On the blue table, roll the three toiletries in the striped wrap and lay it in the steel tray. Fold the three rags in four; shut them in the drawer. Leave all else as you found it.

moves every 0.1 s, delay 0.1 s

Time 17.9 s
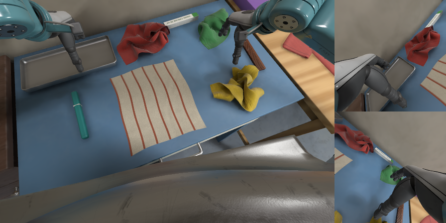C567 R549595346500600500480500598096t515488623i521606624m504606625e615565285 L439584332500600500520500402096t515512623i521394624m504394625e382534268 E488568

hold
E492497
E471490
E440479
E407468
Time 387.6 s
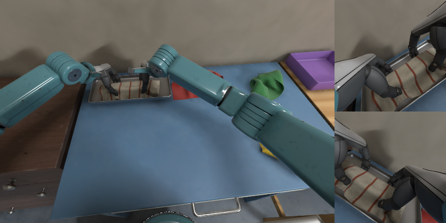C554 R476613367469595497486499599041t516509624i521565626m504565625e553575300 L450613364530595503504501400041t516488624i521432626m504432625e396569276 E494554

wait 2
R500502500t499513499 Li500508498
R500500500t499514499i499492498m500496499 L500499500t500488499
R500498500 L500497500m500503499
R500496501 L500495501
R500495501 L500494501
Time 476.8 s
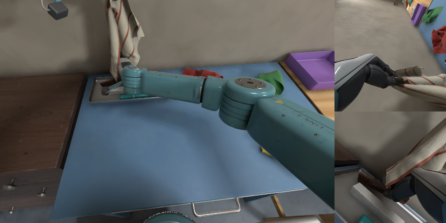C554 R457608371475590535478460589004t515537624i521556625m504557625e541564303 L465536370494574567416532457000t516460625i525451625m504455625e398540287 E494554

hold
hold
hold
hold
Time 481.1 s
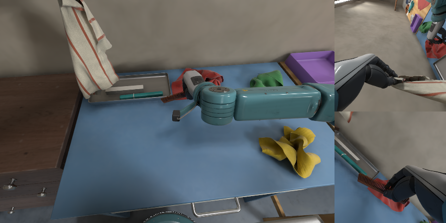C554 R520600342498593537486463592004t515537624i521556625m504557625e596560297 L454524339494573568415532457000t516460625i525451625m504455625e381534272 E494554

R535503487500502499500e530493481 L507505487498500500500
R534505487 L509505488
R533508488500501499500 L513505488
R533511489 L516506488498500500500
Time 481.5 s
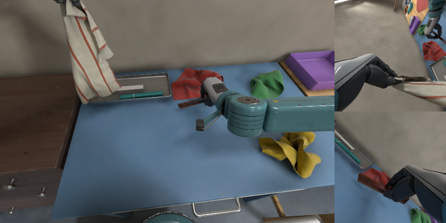C554 R534602337500593538488463592004t515537624i521556625m504557625e609558289 L457527334494575566416531456000t516460625i525451625m504455625e381534271 E494554

R534512489500501499500 L518506488
R533512490 L519506489498500500500
R526510492499500499500 L516505491498500500500
R519507494 L511504494
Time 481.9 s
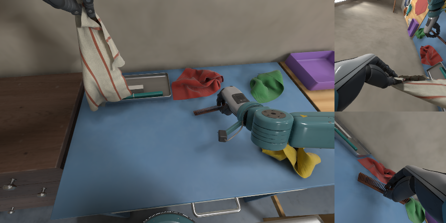C554 R548606332501593538488463592004t515537624i521556625m504557625e620556277 L465529329493576564416530456000t516460625i525451625m504455625e384534275 E494554

R510504497500500499500 L505502497
R503502499 L502501498
hold
L500500500
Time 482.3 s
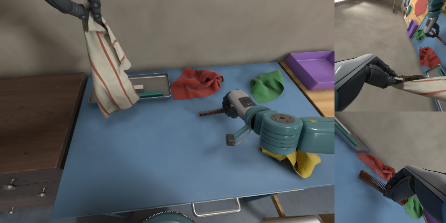C554 R552608331502593537488463592004t516537624i521556625m504556625e624555272 L467530327493577564416530456000t516460625i525451625m504455625e386533277 E494554

R500500500
hold
hold
hold
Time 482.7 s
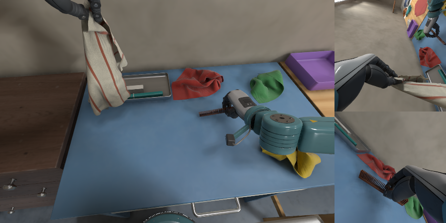C554 R552608331502593537488463592004t516537624i521556625m504556625e624555272 L467530327493577564416530455000t516460625i525451625m504455625e386533277 E494554

hold
hold
hold
hold
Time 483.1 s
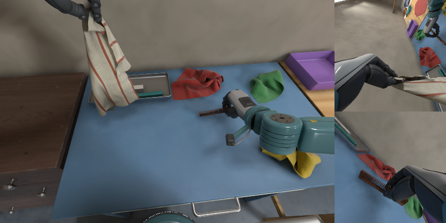C554 R552608331502593537488463592004t516537624i521556625m504556625e624555272 L467530327493577564416530456000t516460625i525451625m504455625e386533277 E494554

hold
Rt500515495
hold
hold
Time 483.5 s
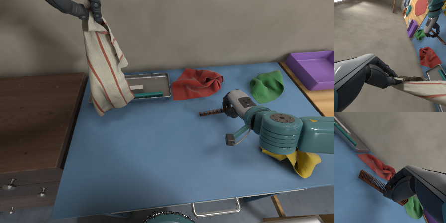C554 R552608331502593537488463592004t516537624i521556625m504556625e624555272 L467530327493577564416530456000t516460625i525451625m504455625e386533277 E494554

hold
hold
hold
hold
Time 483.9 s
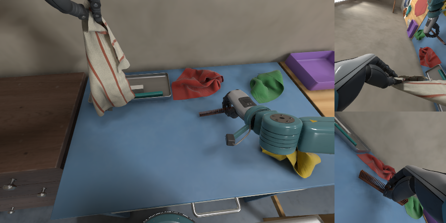C554 R552608331502593537488463592004t515537624i521556625m504556625e624555272 L467530327493577564416530455000t516460625i525451625m504455625e386533277 E494554

hold
hold
hold
hold
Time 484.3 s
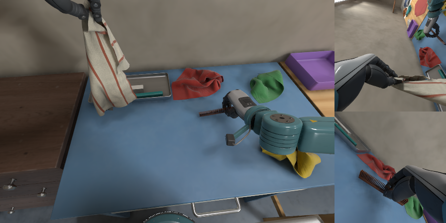C554 R552608331502593537488463592004t515537624i521556625m504556625e624555272 L467530327493577564416530455000t516460625i525451625m504455625e386533277 E494554

hold
hold
hold
hold
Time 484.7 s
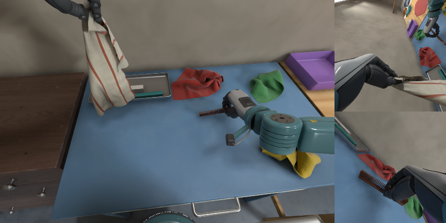C554 R552608331502593537488463592004t515537624i521556625m504556625e624555272 L467530327493577564416530455000t516460625i525451625m504455625e386533277 E494554

hold
hold
hold
hold
